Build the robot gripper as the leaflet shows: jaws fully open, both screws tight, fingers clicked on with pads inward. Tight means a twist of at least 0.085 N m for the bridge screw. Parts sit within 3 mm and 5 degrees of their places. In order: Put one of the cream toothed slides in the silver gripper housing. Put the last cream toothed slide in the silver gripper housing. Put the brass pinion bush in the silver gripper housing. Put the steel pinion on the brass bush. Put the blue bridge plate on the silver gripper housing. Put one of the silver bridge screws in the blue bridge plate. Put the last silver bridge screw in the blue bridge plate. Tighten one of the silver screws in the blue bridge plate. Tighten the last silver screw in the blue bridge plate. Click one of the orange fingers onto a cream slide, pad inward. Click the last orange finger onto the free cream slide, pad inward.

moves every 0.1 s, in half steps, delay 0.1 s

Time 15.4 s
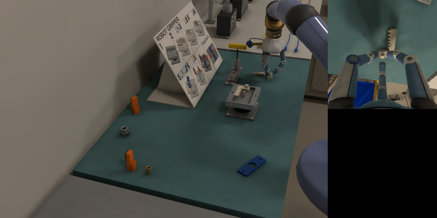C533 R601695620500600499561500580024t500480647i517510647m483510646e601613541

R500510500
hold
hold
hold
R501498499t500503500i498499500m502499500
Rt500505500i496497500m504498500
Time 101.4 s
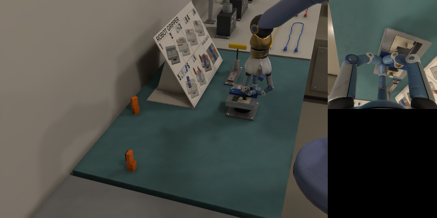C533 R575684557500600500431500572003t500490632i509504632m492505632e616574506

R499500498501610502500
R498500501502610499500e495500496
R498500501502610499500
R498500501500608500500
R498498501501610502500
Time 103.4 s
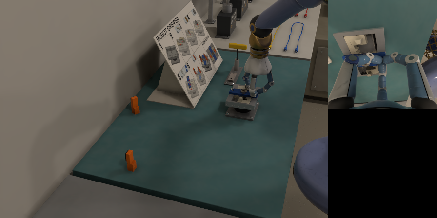C533 R574685557500600499556499417004t500490632i509505632m491505632e606576499

R500498500500488500500t500499500i500499500m501500500
R500500500500468500500t500498500i501500500m499500500
R500500500500444500500t500498500i502501499m499501499
R500500500498418501500t500497500i502501499m498501499
R500500500498396501500t500496500i503501499m497502499
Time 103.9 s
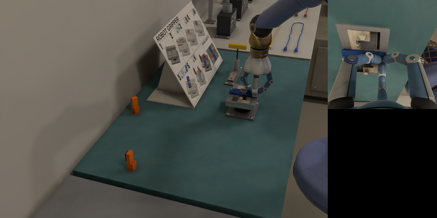C533 R574684557500600500579500439008t500488632i511506633m490506633e608575500

R500500500498386501500t500497500i503501500m497502500
R500500500498384501500i502501500m498501500
R500500500498382501500
R500500500500384500500
R500500500500384500500
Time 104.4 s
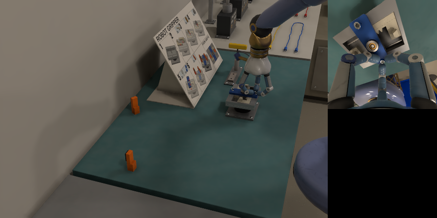C533 R574684557500600499591500541014t500485632i513507632m487507632e611575503

R500500500498384501500
R500500500498384501500
R500500500498384501500
R500500500498384501500
R501500502498384501500
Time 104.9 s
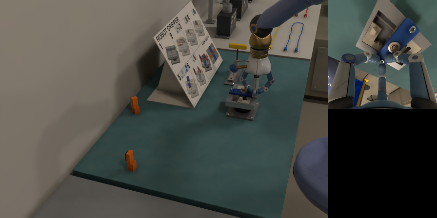C533 R574684557500600499505501600014t500485632i513507632m487507632e614575505

R500500500498382501500i500500501
R499500498500384500500
R500500500500386500500
R500500500498386501500
R500500500498384501500
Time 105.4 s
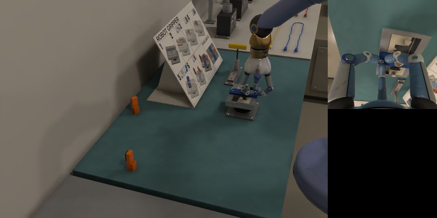C533 R574684557500600499413500549014t500485632i513507633m487507632e617575507

R500500500500384500500
R500500500500382500500
R500500500500384500500
R500498500498384501500
R502500499498384501500
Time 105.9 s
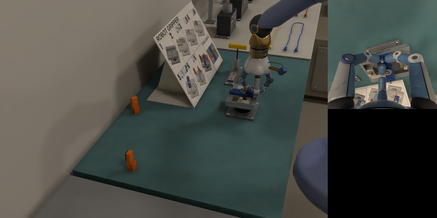C533 R574684557500600500417500444014t500485632i513507633m487506632e620575510

R500500500500384500500m500501501
R500500500500384500500m500501501
R500500500498384501500
R500500500498386501500
R500498500501388502500
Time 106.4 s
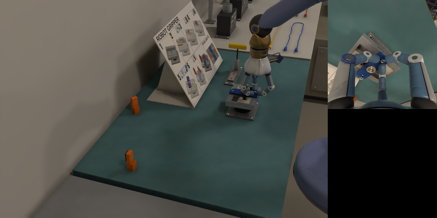C533 R574684557500600499512499401014t500485632i513507633m487508633e623575513

R500498500501392502500e520502513
R500500500498426501500
R501500502498470501500
hold
hold
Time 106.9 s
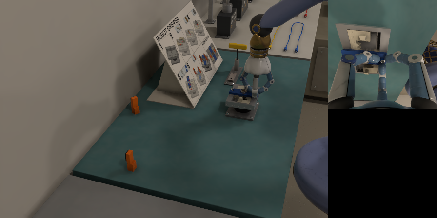C533 R574684557500600499570499429014t500485632i513507633m487508633e626576515

hold
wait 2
R499502498
hold
hold
R501500502502502499500i499500500m501499500
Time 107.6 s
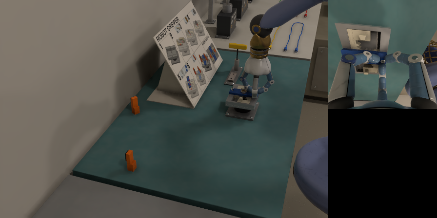C533 R574685557500600499570499429014t500485632i513507633m487508633e626576515

R502498503503508501500t500505501i496498500m505497500
R501498502501522502500
R500500500500542500500i496497500m505497500
R500500500499572498500t500505500i495497500m500500499
R500500500500598500500t500501499i499500499m501499499
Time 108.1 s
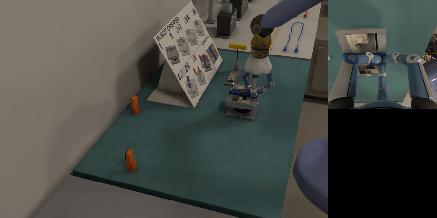C533 R575684557500600500550500413006t500489633i510505633m490506634e624575513

R500500500502608499500t500503497i495498496m505497496
R500500500502608499500t500505495i492497493m509494493
R498500501500610500500t500507495i490495493m510493492
R500500500500612500500t500506496m509494493
R500500500500610500500m508494494
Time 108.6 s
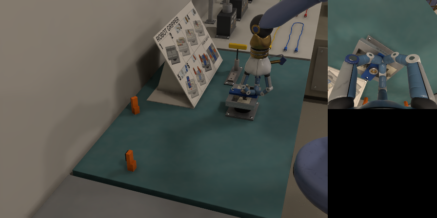C533 R575685557500600500452500412003t500491632i509505632m492505632e621575510

R498500501500608500500
R498500501500608500500i491496493
R498500501500612500500
R499500503500612500500
R499498503500610500500e494500499
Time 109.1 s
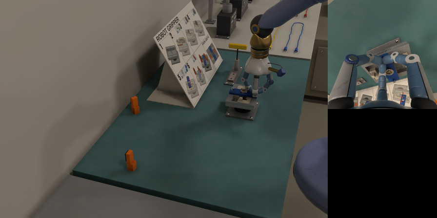C533 R575685557500600500400500497003t500491632i509504632m492505632e618575508

R499498503500608500500
R499498503500610500500
R498498501500610500500
R499498503500610500500
R499498503502610499500
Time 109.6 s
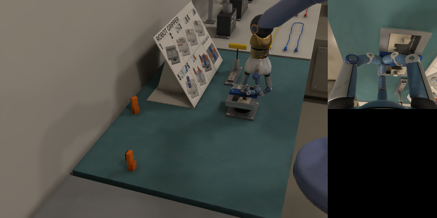C533 R575685557500600499447500585003t500490632i509504632m492504632e616574506

R499498503502610499500
R499498503500610500500
R499498503500610500500
R499498503502610499500
R499498503502610499500
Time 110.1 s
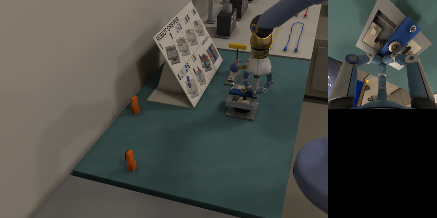C533 R574685557500600500547501588003t500490632i509504632m492504632e613575504

R499498503502610499500
R499498503503610501500
R501498502503610501500
R501498502500610500500e495502496
R499498503500610500500
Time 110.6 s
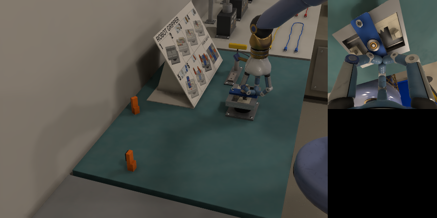C533 R574685557500600500600500504003t500490632i509504632m491504632e610575502

R502498503502608499500
R501498502502608499500
R502498503502604499500
R501496502500564500500
R501496502500522500500
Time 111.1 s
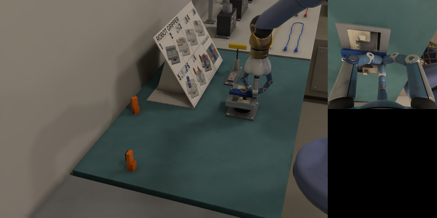C533 R574685557500600500560500420003t500491632i508505632m491505632e607575499

hold
hold
R500500500500500500500
hold
hold
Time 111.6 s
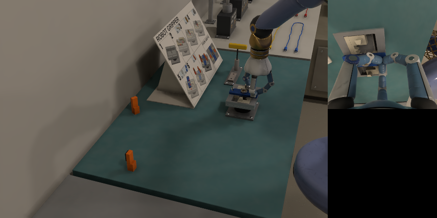C533 R574685557500600500556500417003t500491632i508505632m491505632e607575499

hold
R501498502500494500500t500503498i494497496m505497497
R501496502500486500500t500501500i499499500m501499500
R501496502500466500500t500499500i501500500m499500500
R501498502500442500500t500498500i502501500m499501500
R501500502499414498500t500498499i502501499m499501499
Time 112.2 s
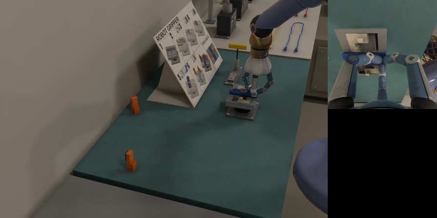C533 R574684557500600500571500429006t500490633i509506633m489505634e608575500

R500500500499394498500t500497500i503501500m499501499
R500500500500386500500t500497500i503501500m498502499
R500500500498386501500i502501500
R501500502497384499500t500498500
R500500500500384500500i501501500
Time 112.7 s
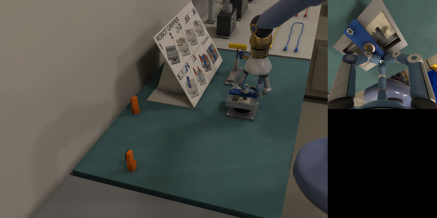C533 R574684557500600500597500523013t500486633i512507633m487507632e611575503

R500500500500384500500
R500500500500386500500
R500500500499384498500
R500500500497384499500
R500498500498384501500
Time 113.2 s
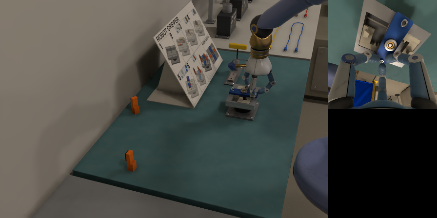C533 R575684557500600501524499597014t500485632i513508633m487508632e614575505

R500500500500384500500
R500500500500384500500
R500500500499384498500
R500500500499384498500
R500500500500382500500
